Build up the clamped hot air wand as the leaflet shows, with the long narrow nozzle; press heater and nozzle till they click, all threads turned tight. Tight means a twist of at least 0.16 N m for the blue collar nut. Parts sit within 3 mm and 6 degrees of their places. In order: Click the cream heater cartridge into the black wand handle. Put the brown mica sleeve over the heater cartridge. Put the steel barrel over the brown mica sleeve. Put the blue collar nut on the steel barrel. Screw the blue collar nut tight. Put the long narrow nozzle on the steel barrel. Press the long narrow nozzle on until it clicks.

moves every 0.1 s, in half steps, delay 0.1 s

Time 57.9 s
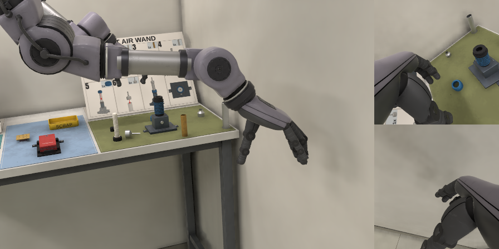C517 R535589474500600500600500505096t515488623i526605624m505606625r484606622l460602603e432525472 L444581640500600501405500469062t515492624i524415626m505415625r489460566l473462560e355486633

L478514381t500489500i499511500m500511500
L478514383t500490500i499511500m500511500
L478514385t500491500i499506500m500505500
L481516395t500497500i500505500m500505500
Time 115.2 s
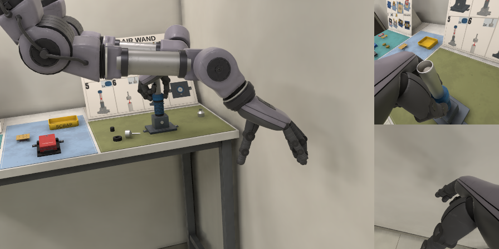C517 R535589474500600500600500505096t515488623i526605624m505606625r484606622l460602603e432525472 L468589618510594532598496479031t514477624i522431625m505431625r489460565l473462559e413532572

L496500502500544500500t504468489i499515495r500500497
L494500502500572498500t504469489m500515494r500500497l500500498
L494500504500592498500l500500498
L494500504502604498500i499515496r500500497l500500498
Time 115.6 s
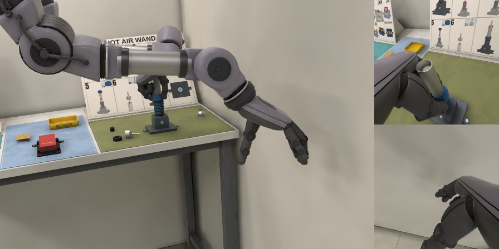C517 R535589474500600500600500505096t515488623i526605624m505606625r484606622l460602603e432525472 L468589618520594527587496451029t514475624i522431625m505431625r489460561l473462556e404534570

L496500506502606498500
L498500506502606498500m500514495r500499497l500499498
L498500506502608498500
L500500506500610498500
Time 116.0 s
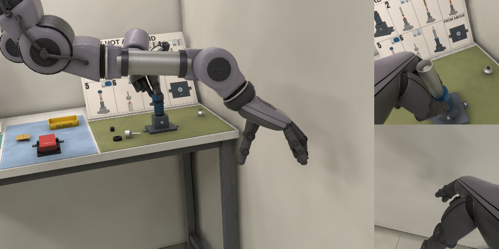C517 R535589474500600500600500505096t515488623i526605624m505606625r484606622l460602603e432525472 L468589618533594506528496404029t515475624i522431625m505432624r488460558l473462554e380534573

L502500506500610498500r500499499l500499498
L502500506500608498500
L504500504500606498500
L504500504498602498500
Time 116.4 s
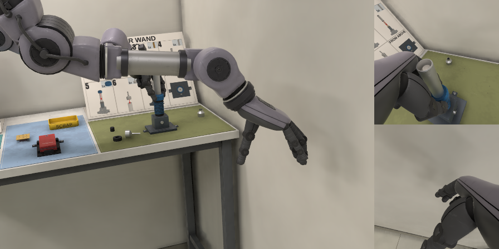C517 R535589474500600500600500505096t515488623i526605624m505606625r484606622l460602603e432525472 L468589618528594480451496413029t515475624i522431625m505432625r488458556l472461552e364526592

L504500502498592498500
L504500502498584498500
L504500500500580500500
L504500500500580500500
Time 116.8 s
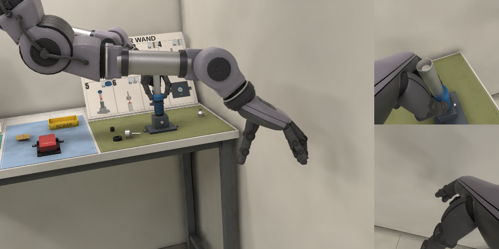C517 R535589474500600500600500505096t515488623i526605624m505606625r484606622l460602603e432525472 L468589619509594467406496466029t515475624i522431625m505432625r488458556l472461551e365515613

L504500498498584500500
L506500496498592500500
L506500494498598500500t499469489m500513496r500499499l500499500
L503498492498600500500
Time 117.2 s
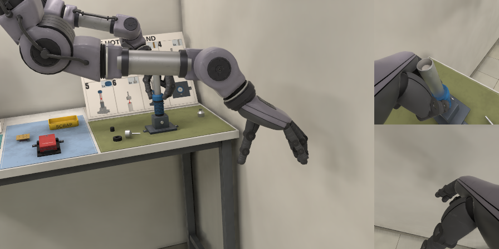C517 R535589475500600500600500505096t515488623i526605624m505606625r484606622l460602603e432525472 L469589619488594468404496526028t518475624i522431625m505433624r488458556l472461551e380512622

L501498492498588500500
L502498498500564500500t495469489
L504496504502532502500
L504496506502510502500t493470489i499510497m500514495
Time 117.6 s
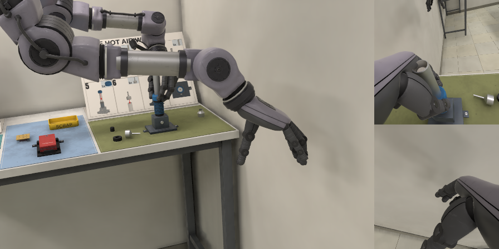C517 R535589474500600500600500505096t515488623i526605624m505606625r484606622l460602603e432525472 L468589617472594479436498577025t521474624i522435624m505432625r488457555l472460551e400516617

hold
hold
Lt496483495i500506498m500509497
Lt501499500i500501500m500501500
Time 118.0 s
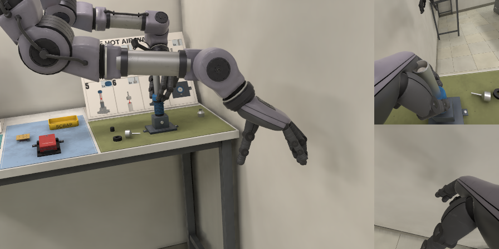C517 R535589474500600500600500505096t515488623i526605624m505606625r484606622l460602603e432525472 L468589617471594480440498580026t519474624i522435624m505431625r488457555l472460551e401517616

Lt502501500i500499500m500501500
Lt501501500i500499500m500499500
Lt499500500i500499500
Lt499500500i500499500
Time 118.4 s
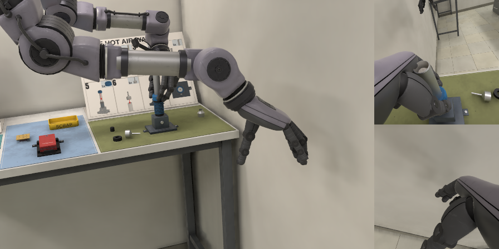C517 R535589474500600500600500505096t515488623i526605624m505606625r484606622l460602603e432525472 L468589618471594481440498580030t521477625i522433625m505430626r488457555l472460551e402517616

Lt499503500i500496500m500496500
L502500502t497508499i501490500m500493500r500502504l500502504
Lt495510499i501487500m500492500r500501505l501502505
Lt496505500i501493501m500496500r500501505l501502506
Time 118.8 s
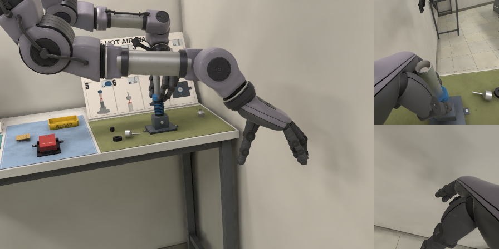C517 R535589474500600500600500505096t515488623i526605624m505606625r484606622l460602603e432525472 L469589618471594481440497580038t520480625i523428625m505426625r488458556l472460552e402516616

Li500499500r500501506l500501504
Li500502500r500501505l500500503
L500490500t499499500r500501504l500500502
L500466500
